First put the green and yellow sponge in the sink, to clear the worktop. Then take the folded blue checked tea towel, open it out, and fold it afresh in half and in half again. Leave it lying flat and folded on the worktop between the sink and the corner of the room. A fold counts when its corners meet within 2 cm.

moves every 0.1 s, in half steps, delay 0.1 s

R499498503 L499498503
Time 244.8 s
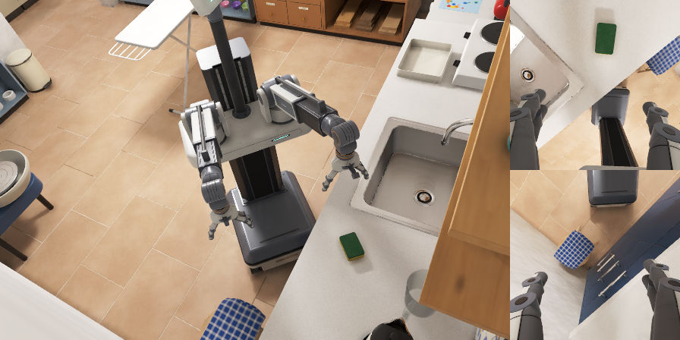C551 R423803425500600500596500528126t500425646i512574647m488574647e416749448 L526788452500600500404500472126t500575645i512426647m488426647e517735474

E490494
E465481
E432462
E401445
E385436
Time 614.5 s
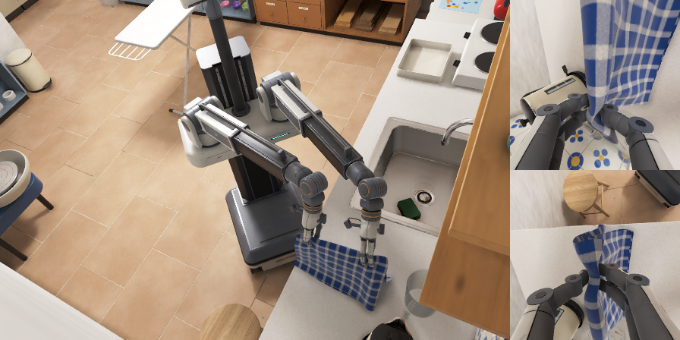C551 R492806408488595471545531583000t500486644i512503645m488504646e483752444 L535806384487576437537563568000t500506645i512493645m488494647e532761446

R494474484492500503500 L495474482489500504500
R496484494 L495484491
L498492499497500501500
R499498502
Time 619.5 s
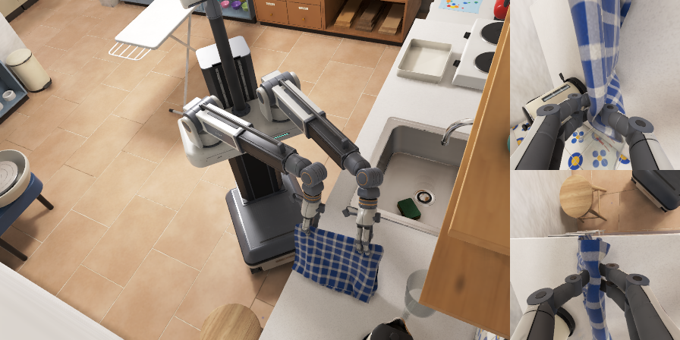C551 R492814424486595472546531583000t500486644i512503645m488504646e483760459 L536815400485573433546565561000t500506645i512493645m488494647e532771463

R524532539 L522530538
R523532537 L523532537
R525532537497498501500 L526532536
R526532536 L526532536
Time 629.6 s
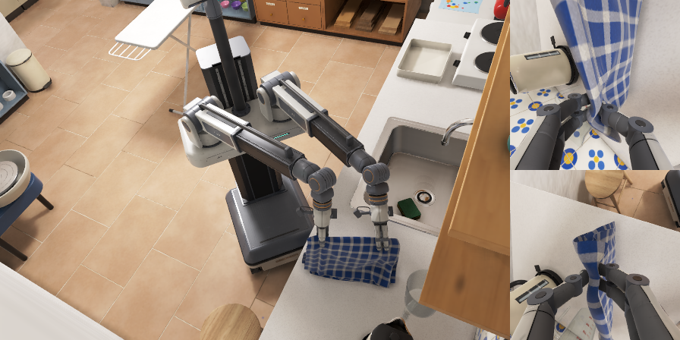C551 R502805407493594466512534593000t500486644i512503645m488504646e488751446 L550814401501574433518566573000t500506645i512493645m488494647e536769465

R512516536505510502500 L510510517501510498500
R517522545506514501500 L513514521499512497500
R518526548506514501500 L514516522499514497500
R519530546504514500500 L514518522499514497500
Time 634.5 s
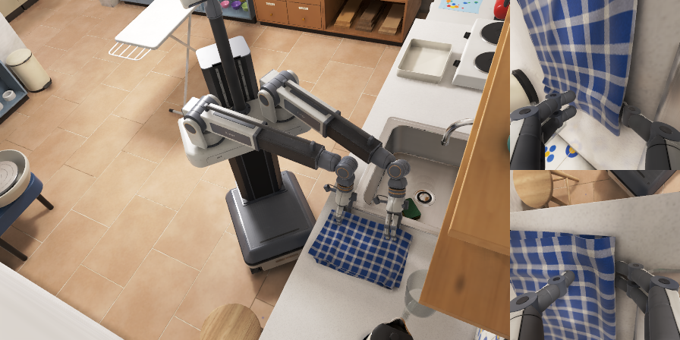C551 R525846454492598479547522585054t500463645i512534646m488534647e507785480 L567845428488579440548558566053t500536645i512465646m488466647e557793484

R502498510506500496500t500501500 L501494507506500496500
R502496510507500494500 L502494510508500497500t500499500
R503496508507500494500 L502494510509500495500
R501496507509500495500 L501494507507500494500
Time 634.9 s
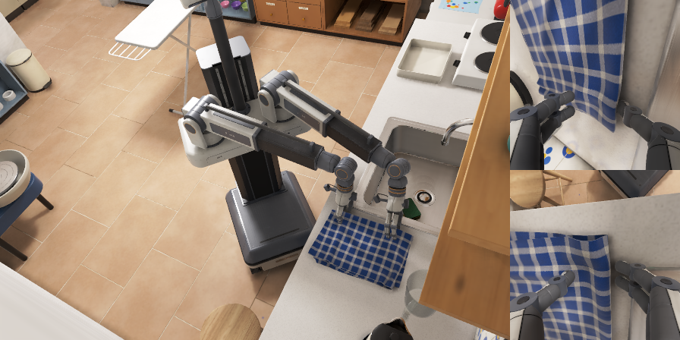C551 R526846456496599485548515586054t500464645i512535646m488535647e506784478 L568845430491583445550552569055t500536645i512465646m488465647e557791483

R501498507509500495500 L501494507507500494500
R501496507507500494500 L503494508509500495500
R501496507506500496500 L503494508508500497500
R501496507508500497500 L500494509506500496500
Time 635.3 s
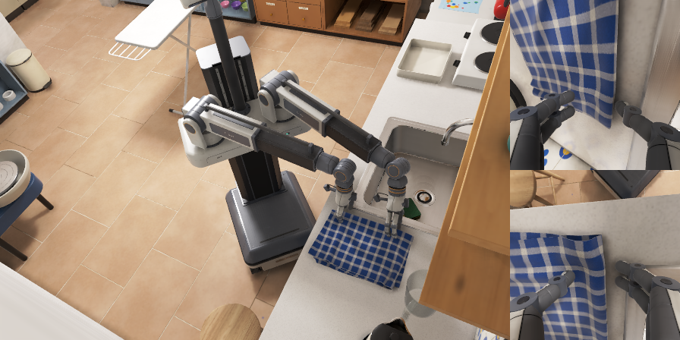C551 R526846457499600490549509587054t500464645i512535646m488535647e506784476 L569844431493586449552547572054t500536645i512465646m488465647e556789482

R501498507509500495500 L502494510507500494500
R501498507507500494500 L501494507509500495500
L500494504
L498496504
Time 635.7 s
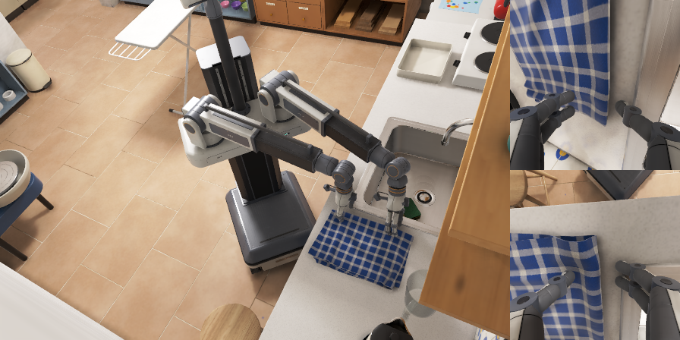C551 R527846458501600495549504587054t500464645i512535646m488535647e505784475 L570844433496588453553542574054t500536645i512465646m488465647e556787481

R499496502
hold
R499494502 L499494502
R497478501 L497484501
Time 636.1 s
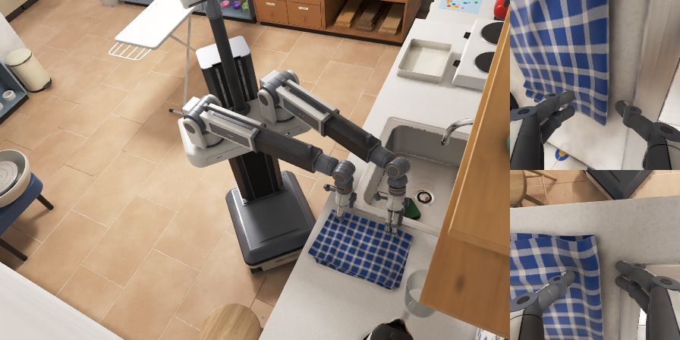C551 R527846458501600495549504587054t500464645i512535646m488535647e505784475 L570844433496588453553542574054t500536645i512465646m488465647e556787481

R496456500 L497470501
R482438487499496497500 L497454501
R465436471501490494500 L495448502
R445456451498484490500 L493456501
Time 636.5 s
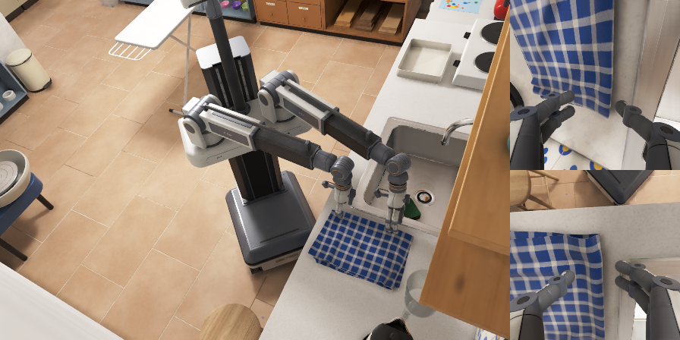C551 R524836455504600495546503589054t500464645i512535646m488535647e501775473 L570836433496588453553542574054t500536645i512465646m488465647e555781481

R433482439497480488500 L494470499
R425496432498478486500 L492476499
R424498431498478486500 L487474499501500503500
R424498431498478486500 L478466499503500503500
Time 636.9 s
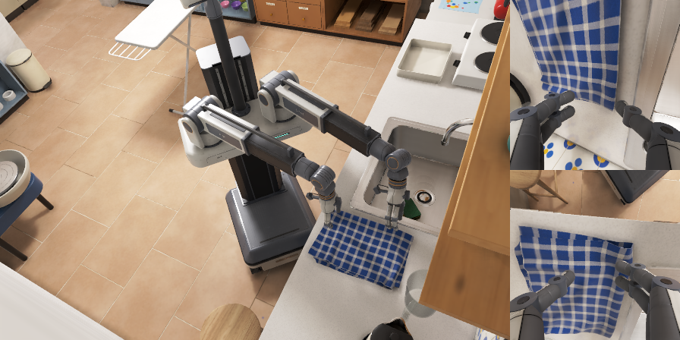C551 R512834443513599495534501594054t500464645i512535646m488535647e488774465 L569832433496588453553542574054t500536645i512465646m488465647e555778481

R425498432498478486500 L471460496506500505500
R425502432496476485500 L463456494507498508500
R427510432497476483500 L457454494507498508500
R430520436496476479500 L445444491509498510500
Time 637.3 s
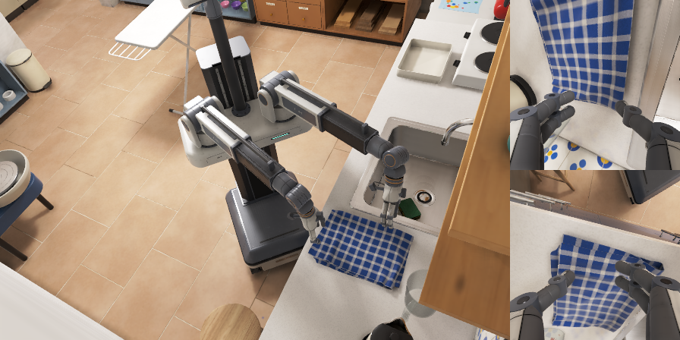C551 R498834429524597496518500598054t500464645i512535646m488535647e469775453 L563824432492590457550541576054t500536645i512465646m488465647e552771478

R434530438497476477500 L435436489510500511500
R439534444497478477500 L435434489512500512500
R450532451499480478500 L441440491510500511500
R460526462499484482500 L453452492509498510500
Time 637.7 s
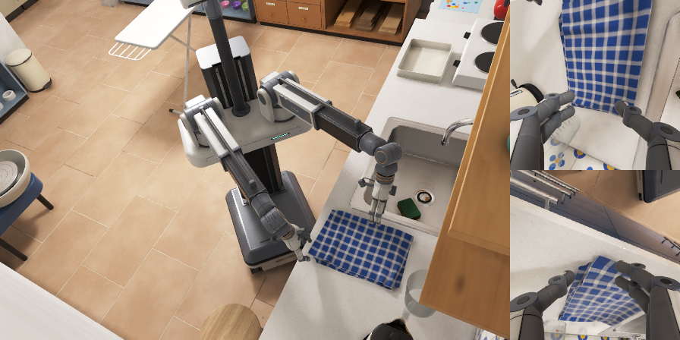C551 R485841416540592500502499600054t500464645i512535646m488535647e451782440 L550812429486592464547538580054t500536645i512465646m488465647e545760473

R470518474499488487500 L467464496506498507500
R483510488499494493500 L483480499503500503500
L493490501
hold
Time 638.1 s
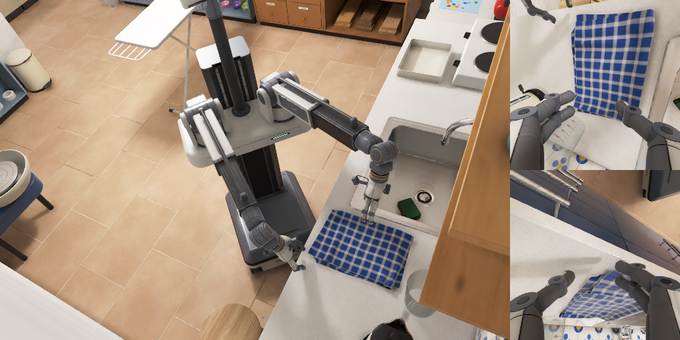C551 R481845412547588503495500600054t500464645i512535646m488535647e441788433 L544806428482593467545537581054t500536645i512465646m488465647e542753469

hold
R499496502
hold
R501496503 L501498503
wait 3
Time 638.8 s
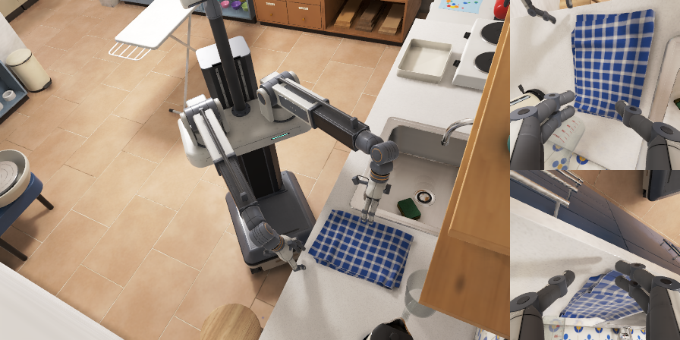C551 R481844412547588502495500600054t500464645i512535646m488535647e442788433 L545806428482593467545538581054t500536645i512465646m488465647e542754469

R507498503499504493500
R518498504497510483500
R529498504497518472500
R537500506496522465500
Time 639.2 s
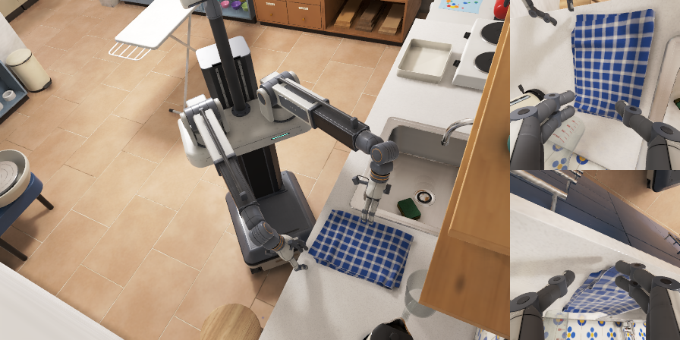C551 R484844412553585499500501600054t500464645i512535646m488535647e441789435 L545806428482593467545538581054t500536645i512465646m488465647e542754469

R543500506495526463500
R545500507493526462500
R541500505494524464500
R537500506495520467500
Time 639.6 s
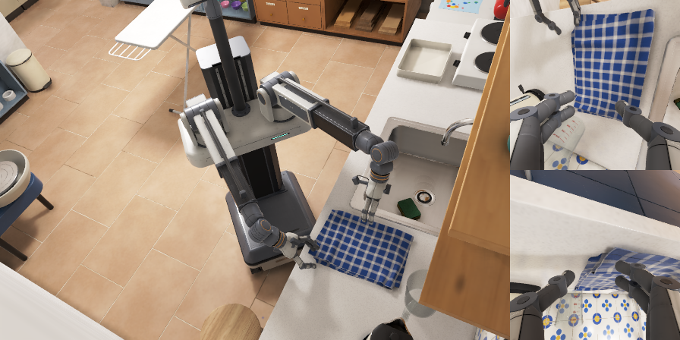C551 R494845412573566484520502598054t500464645i512535646m488535647e438800445 L545806428482593467545538581054t500536645i512465646m488465647e542754469

R529498504496516474500
R520498505497512481500
R509498504498506490500
hold
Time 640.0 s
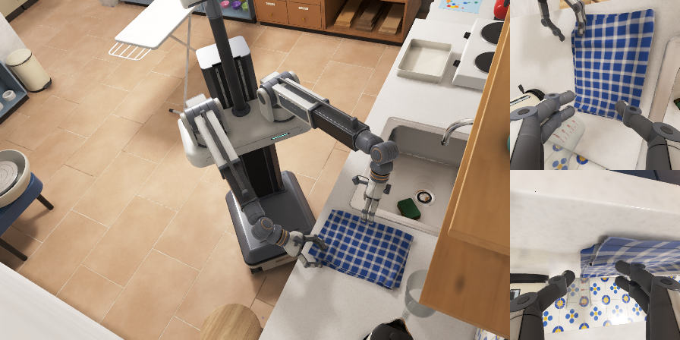C551 R499845413580555476529500596054t500464645i512535646m488535647e439805449 L545806428482593467545538581054t500536645i512465646m488465647e542754469

hold
hold
R499496497502502501500 L502504495499490508500t500495500i500505500m500505500
R498494495503506503500 L506512483497478516500
R500494491504508506500 L511522470496464524500
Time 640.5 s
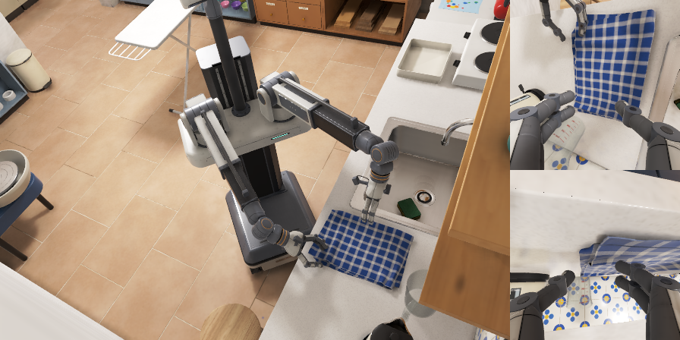C551 R499845412580555475530500595054t500464645i512535646m488535647e439805449 L545807427480592466540539583051t500534645i512466646m488466647e544755469

R499492488503510508500 L513528460494454532500t500493499i500506499m500506499
R499492487502512510500 L515532456493450536500t500499500i500501500m500501500
R499492487504512511500 L516532455493448536500
R498492486505512509500 L515532456493448536500
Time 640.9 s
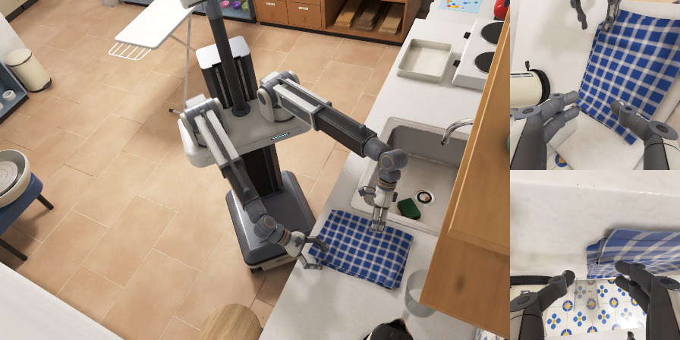C551 R499844409574560471537500593054t500464645i512535646m488535647e442801449 L548814418473585455502547588041t500529645i512471646m488471646e550765466

R498492486503512508500 L515532456493448536500
R498492486503512508500 L515530456493448536500
R499492487504512511500 L513530456493448536500
R499494487504512511500 L512532457493448536500
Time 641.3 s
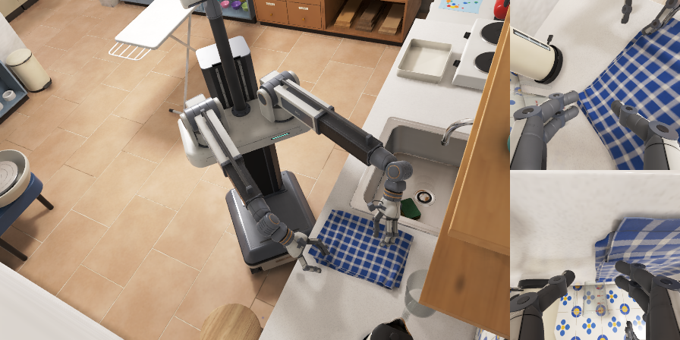C551 R498843406569565467544499590054t500464645i512535646m488535647e444799448 L551820410471577443463546581044t500531645i512470646m488470647e553773465

R499496487503512508500 L512534457494450537500
R501498483502510505500 L512542453494452539500
R502502481502506505500 L511548450495456540500
R503506479 L511552450495462540500
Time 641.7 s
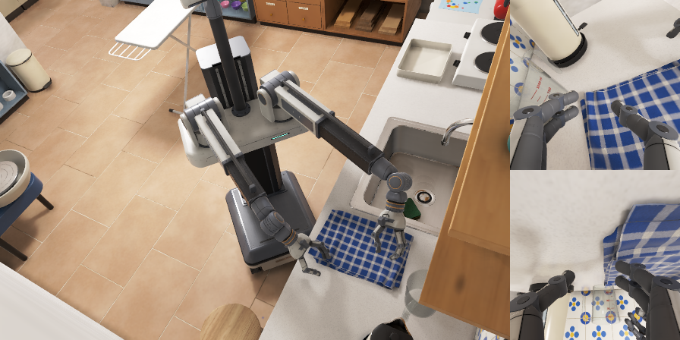C551 R499843403562570464551500586054t500464645i512535646m488535647e448796447 L554828400475567430427534559044t500531645i512470646m488470647e554785463

R503508479 L509550456495470535500
R503508484 L507540466494476528500
R502504490 L504528476495482520500
L501512487498490510500
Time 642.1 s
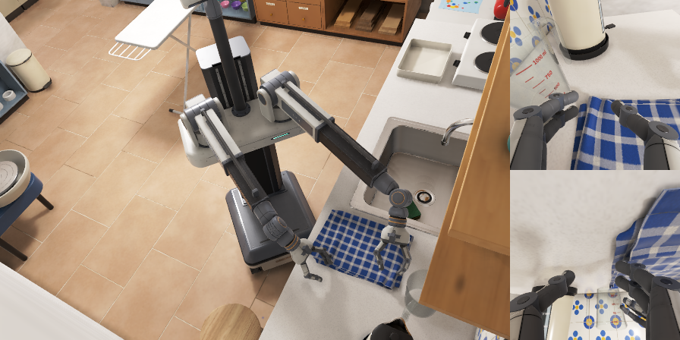C551 R500845398560571464551500586054t500464645i512535646m488535647e450797442 L556838390476558422409514539044t500531645i512470646m488470647e556798458

R498498499 L497502497500498504500
L497496501
hold
R499496502501500498500 Lt500496500i500504500m500504500
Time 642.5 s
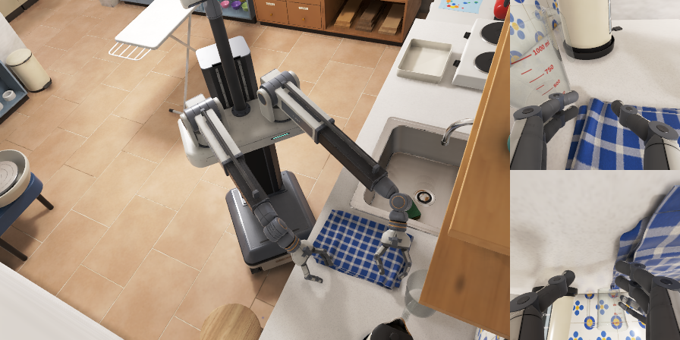C551 R500845398560571464551500586054t500464645i512535646m488535647e450798442 L556840388476556421407509535044t500531645i512470646m488470647e557801457

R500496504506498496500 L499498502t500495500i500505500m500505500
R501496507510496493500 L500500500499498497500m500505500
R504492511516494488500 L500504500t500495500i500505500m500505500
R505492513523492484500 L501506498499498497500t500497500i500502500m500502500
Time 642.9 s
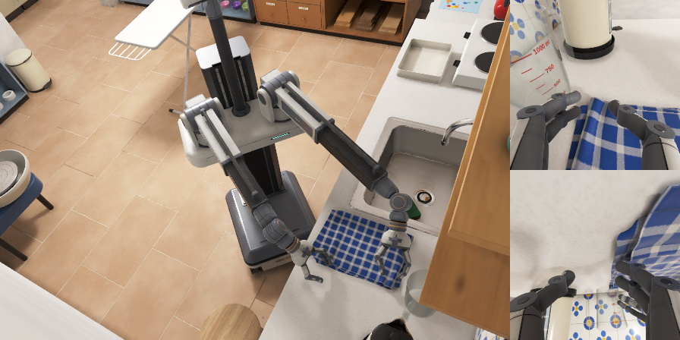C551 R500845398563570468550494586054t500464645i512535646m488535647e449798439 L557841388477556421407511535035t500526645i512474646m488474647e556801457

R505490513525490483500 L501508498498498499500t500488497i500509498m500509498
R505492513525490483500 L501508498498496499500t500496499i500503499m500503499
R506492516525490483500 L501508498499496497500t500488496i500509497m500510497
R506492516525490483500 L501506498t500505502i500498501m500498501
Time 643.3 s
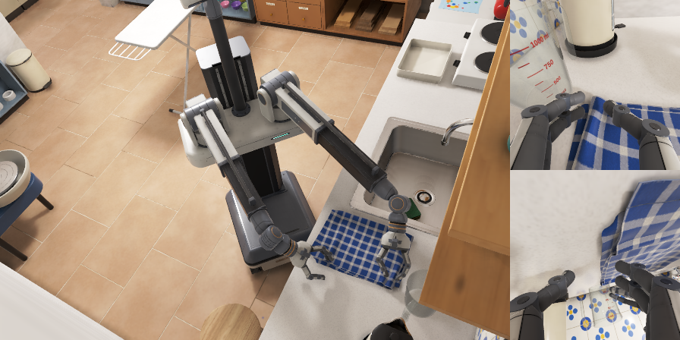C551 R502844401573566485542473586054t500464645i512535646m488535647e446799432 L557843387479556420406512532021t500518644i512480645m488480646e555803457

R506494516524492485500 L501508498499498497500
R508498517521494487500 L500508500
R514502524512496492500 L499506502
R516504527 L499504502
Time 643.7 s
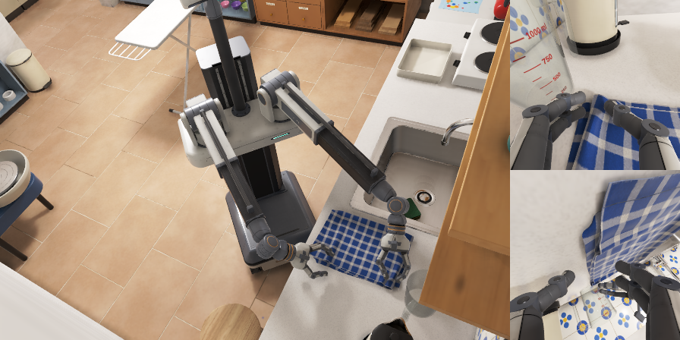C551 R503843404579561498535457583054t500464645i512535646m488535647e444801429 L557845387481556419406513531026t500522646i512479646m488479646e555805457

R517508530501498498500 L499504502
R515508524 L499504502
R510506517500500500500 L497502501
R507502514 L497500501
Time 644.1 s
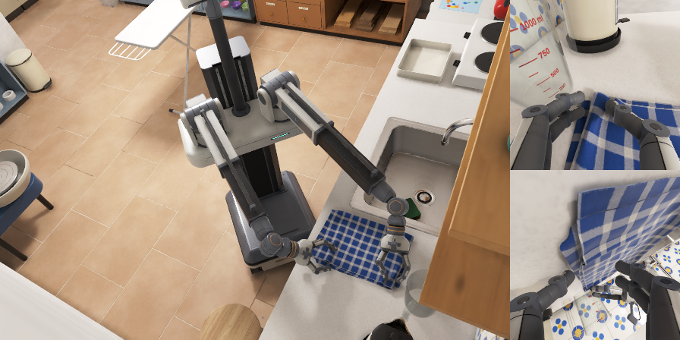C551 R507845410580559500533455583054t500464645i512535646m488535647e447804433 L557847387481556419406513531027t500523646i512478646m488479646e555806457

hold
R502498505 L499498502
R499498502
hold
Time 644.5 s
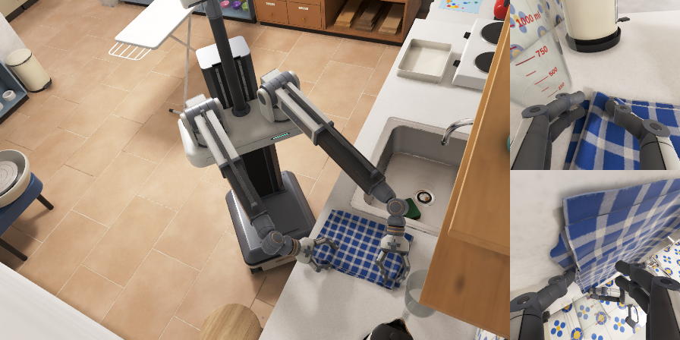C551 R508846411580560500534455583054t500464645i512535646m488535647e447804434 L557847387481556419406513531027t500523646i512478646m488479647e555807457

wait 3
R499498502
R499500502
hold
R499500502
hold
R499500502
Rt500499500
hold
hold
Rt500498500 Lt500494500i500504500m500505500
Rt500498501 L499498502
L502498501t500494500i500504500
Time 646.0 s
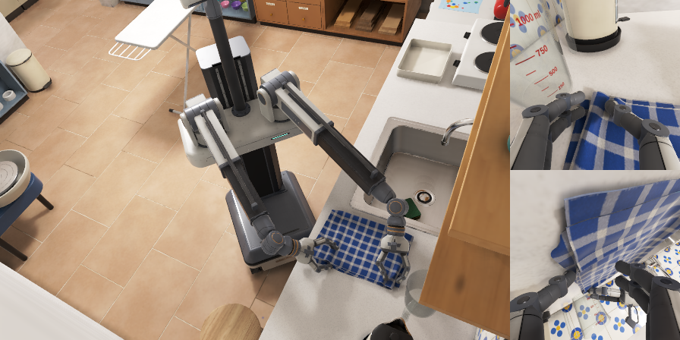C551 R508846411580560500534455583053t500465645i512535646m488535647e447804433 L557847387481556419406513531024t500521646i512480646m488480647e555807456

L502500501t500494500i500504500m500505500
Rt500497500 Lt500494500i500504500m500505500
Rt500497500 Lt500494500i500504500m500505500
L500498500t500494500i500504500m500505500
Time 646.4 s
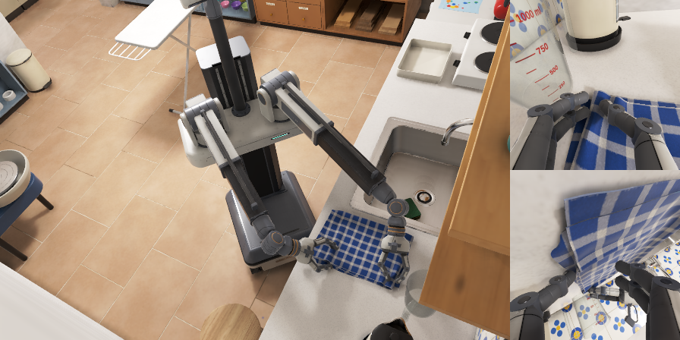C551 R508846411580560500534455583053t500465645i512535646m488535647e447804434 L558848387481556419406513531010t500512646i512485646m488487647e555807456

Lt500494500i500504500m500505500
L500498500t500494500i500504500m500505500
Lt500494500i500504500m500505500
Rt500497501 Lt500494500i500504501m500505500
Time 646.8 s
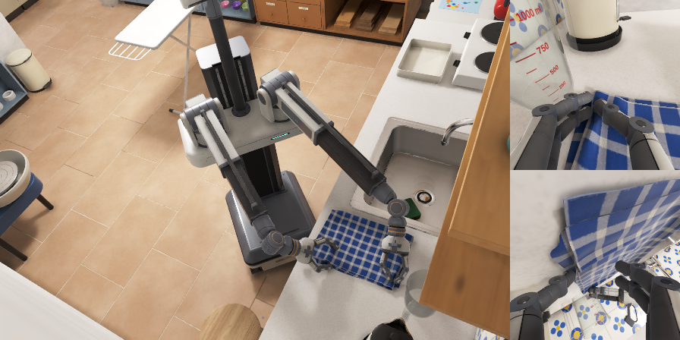C551 R508846411580560500534455583054t500465645i512535646m488535647e447804434 L558848386481556419406513531000t500507646i512489646m488491647e555807456

L499498502i500504501m500506500
Lt500496499i500505500m500507499
Rt500496500 Li500506500m500508499
L500496500i500507499m500503498
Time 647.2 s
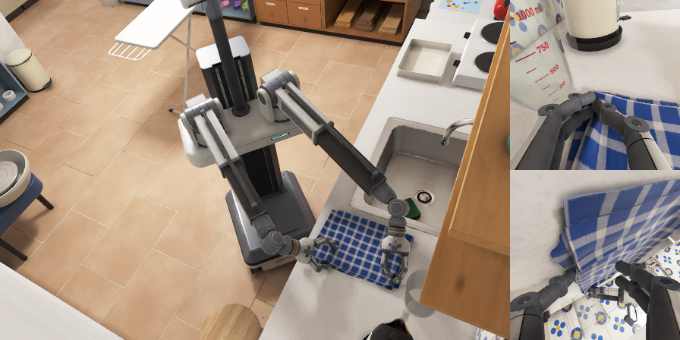C551 R508846411580560500534455583054t500465646i512535646m488535647e447804434 L558848386481556419406513531000t500505647i512493647m488492648e556808456

hold
Lt500485493i500509496m500513494
Lt500475485i500516490m500522489
Lt500468478i500522486m500529485
Lm500529484
Rt500496501
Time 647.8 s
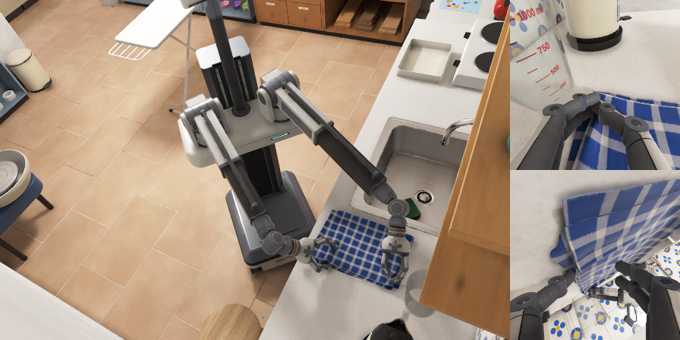C551 R508846411580560500534455583054t500464645i512535646m488535647e448804434 L558848386481556419406513531000t500502646i512499645m488492648e556808456

hold
L499494502496500498500
L502490501495500498500t500477483i500518490
L507488499489500495500t500482486i500515492m500516491
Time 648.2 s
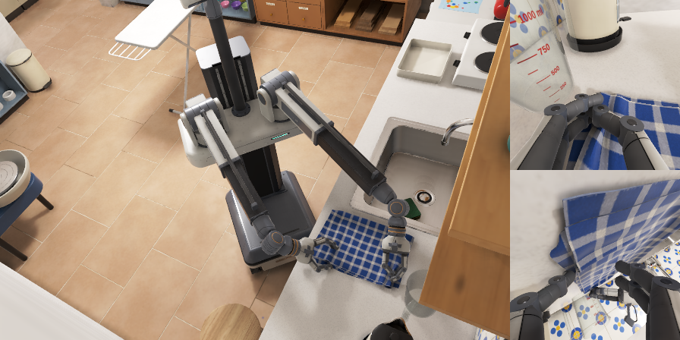C551 R508846411580560500534455583054t500464646i512535646m488535647e447804434 L558847386481555418406514531000t500493641i512503643m488504643e556808456

L510488498485500493500
L510492498484500493500i500515491
R499498502 L511494496485500493500t500483487
L510496498487498494500
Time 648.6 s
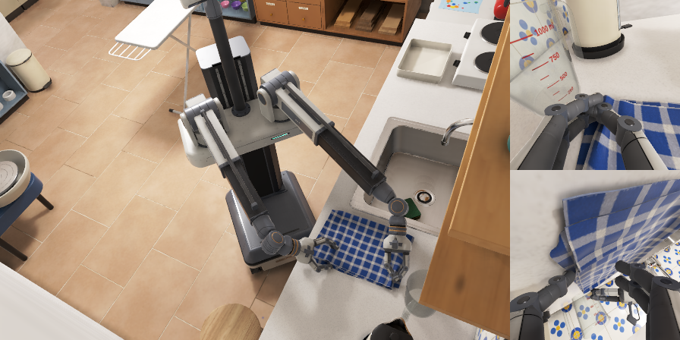C551 R508846411580560500534455583054t500464646i512535646m488535647e447804434 L561846385484547413407522529000t500492640i512503643m488504644e556811458

R500500500 L509496500491500496500t500483488m500516490
Lt500513505i500493503m500492503
Li500492504
Lt500513504m500492503
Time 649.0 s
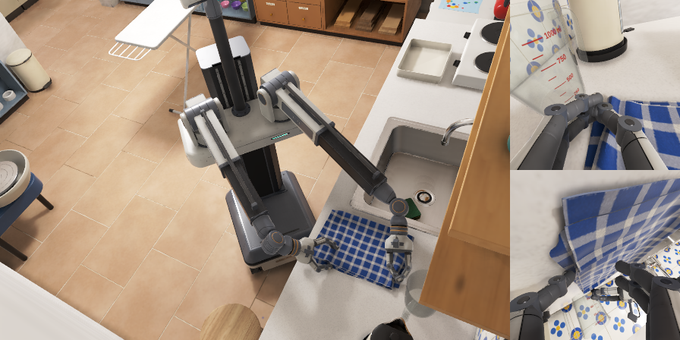C551 R508846411580560500534455583054t500464646i512535646m488535647e448804433 L562846385484544411407525528000t500495641i512501644m488502644e557812459

Li500493503
R499500502 Lt500511504m500492503
Li500492503
Rt500497500 L493488506t500517505i500485505m500484505
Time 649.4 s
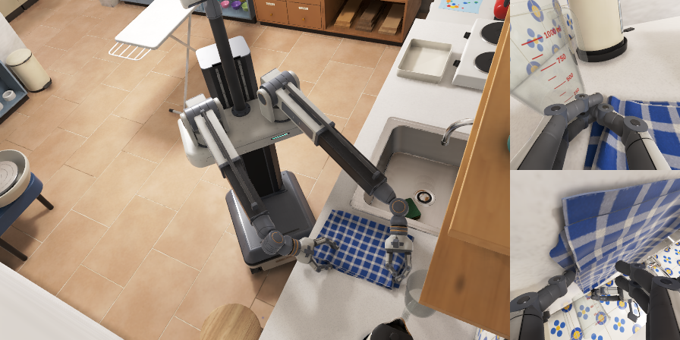C551 R508846411580560500534455583054t500464646i512535646m488535647e448804434 L562846385485544411407525528000t500497641i512502643m488504643e557812459

L488478512500498500500t500530505i500474505m500474505
L481472513503490497500t500534504i500468504m500460504
L477474512509480495500t500540505i500461505m500462505
L479482508513470495500t500526501i500474501m500474501
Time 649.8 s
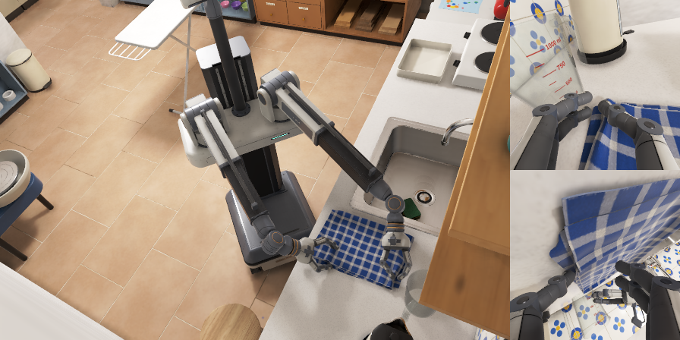C551 R508846411580560500534455583054t500464645i512535646m488535647e448804434 L560842387489545412406525525023t500521645i512482647m488480647e554809461

L483490503516462494500t500512500
L487494501517458492500t500504500i500495499m500496499
L487492501517458492500i500499499
L487494501517458492500t500499500i500501499m500501500
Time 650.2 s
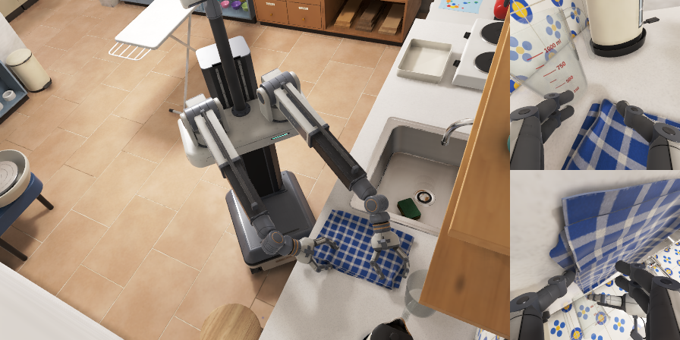C551 R508846411580560500534455583054t500464645i512535646m488535647e448804434 L557841387517556419404528500058t500538645i512463647m488463647e535801459

L487496501517458490500m500501500
L487496499517456490500
L489494500517456492500
L491494500515460491500
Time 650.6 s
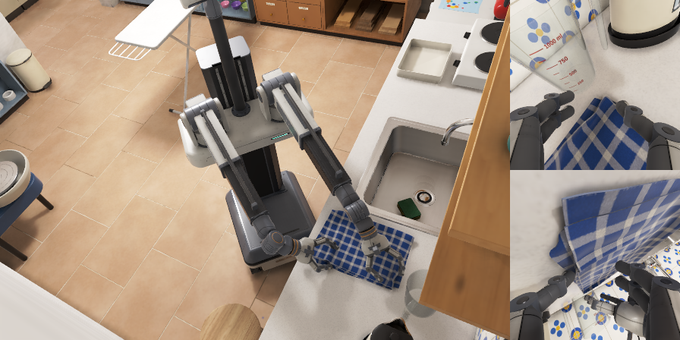C551 R508846411580560500534455583054t500464645i512535646m488535647e448804434 L555841387539563433409535479056t500537645i512464647m488464647e523798453

L493498501514464493500i500501500m500501500
Rt500498500 L496506500509476495500t500499500
L497514501
L498514504
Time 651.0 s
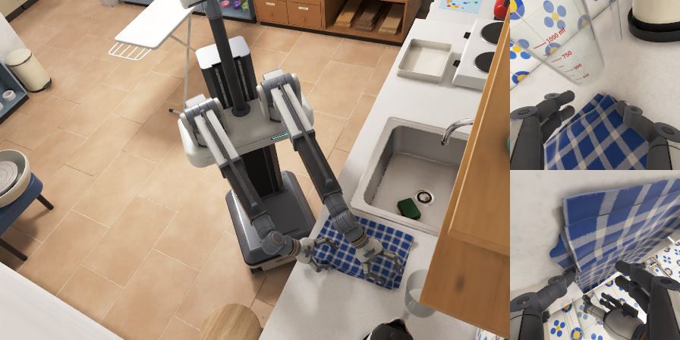C551 R508846411580560500534455583054t500464645i512535646m488535647e448804434 L554842387554566447416540464055t500537645i512465647m488465647e513798443

hold
hold
hold
L497500501
L498504499
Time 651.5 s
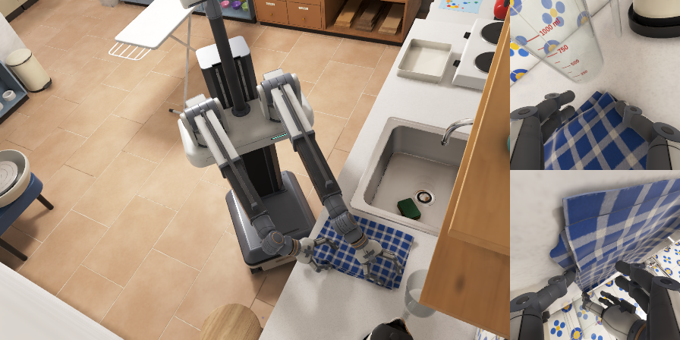C551 R508846411580560500534455583054t500464645i512535646m488535647e448804434 L554843387554566447416541464055t500536645i512465647m488465647e513799444

Rt500498501 L498510499
L500512500
L498508499
R499500502 L498504499
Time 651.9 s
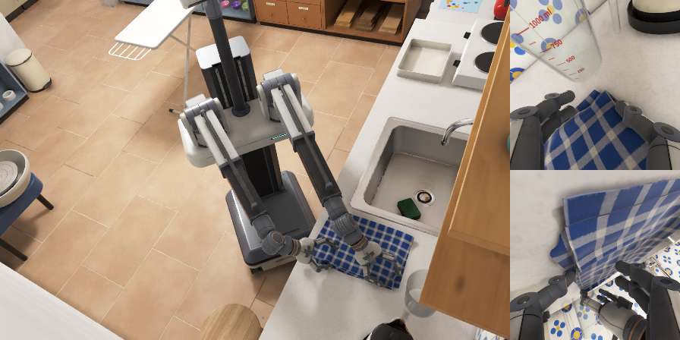C551 R508846411580560500534455583054t500464646i512535646m488535647e448804434 L553846387554566448416541464055t500536645i512465647m488465647e513801443

hold
hold
Rt500497500
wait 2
L499498502
L499500502
hold
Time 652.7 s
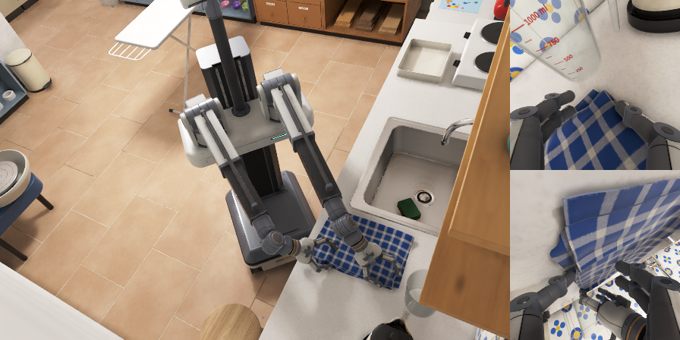C551 R508846411580560500534455583054t500464645i512535646m488535647e448804433 L553847387554566447416541464054t500536645i512465647m488465647e513802443

L499500502
L499500502
L499502502
Lt500500501
L501500503
Lt500501501
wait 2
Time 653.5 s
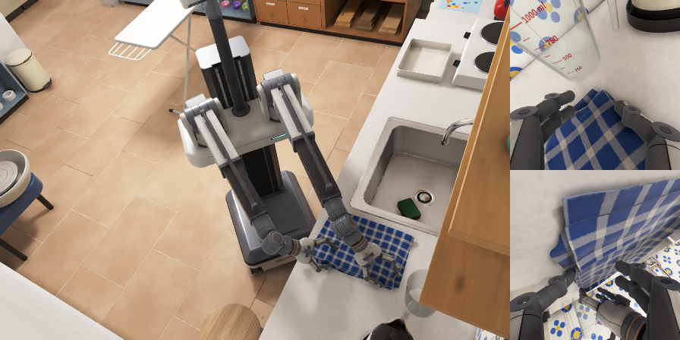C551 R508846411580560500534455583054t500464645i512535646m488535647e448804433 L553847387554566447416540464053t500535646i512465647m488465647e513802443

L502500501t500502500
L505500498
L510500498
L511500496
L511500496
L511500496
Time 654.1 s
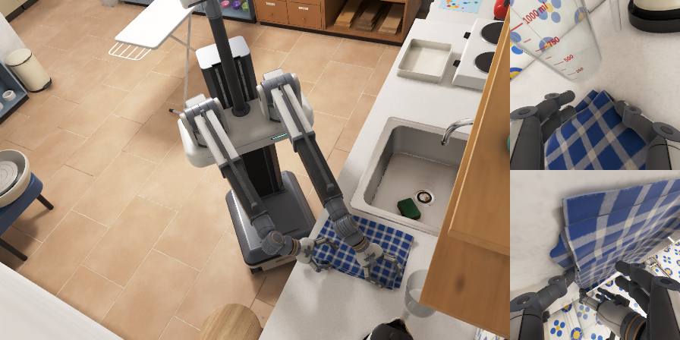C551 R508846411580560500534455583054t500464645i512535646m488535647e448804433 L554847386554566447416540464054t500536645i512465647m488465647e514802442

L511500496
L511500496
L508500497
hold
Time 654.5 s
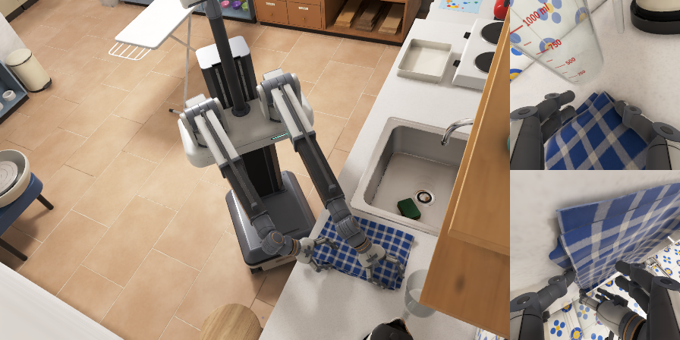C551 R508846411580560500534455583054t500464645i512535646m488535647e448804433 L556847385554566447416540464054t500536645i512465647m488465647e516802441

hold
hold
L504500500t500502501
L509500500
L512500497
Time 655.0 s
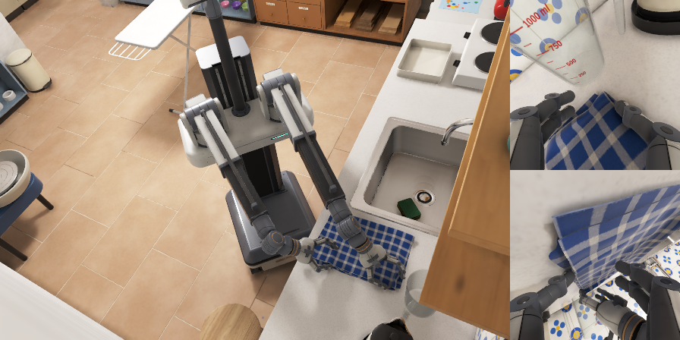C551 R508846411580560500534455583054t500464645i512535646m488535647e448804433 L557847385554566447416540464054t500536646i512465647m488465647e516802441

L512500497
L512500497
L512500497t500501500
L513500495
